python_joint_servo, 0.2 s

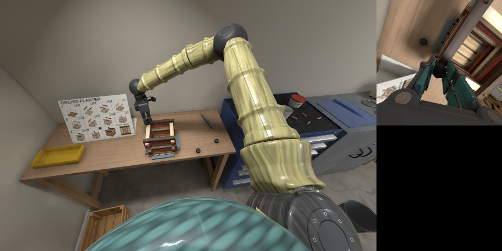R joints 112 24 49 91 113 60 -33, 809 -92 179, 0 0 -100, -100 7 0, 27. Torso joints 793. Base. Head -27 46. Camera 121 -38 783, 62 -31 -72, -45 -89 0
arm.servo_j([1.955, 0.420, 0.847, 1.588, 1.967, 1.039, -0.576])
arm.gripper.move(0.027)
torso.move(0.793)
base.move(0.000, 0.000, 0.000)
head.move(-0.472, 0.803)

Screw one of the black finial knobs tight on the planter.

arm.servo_j([1.987, 0.386, 0.788, 1.584, 2.023, 1.004, -0.137])
arm.gripper.move(0.000)
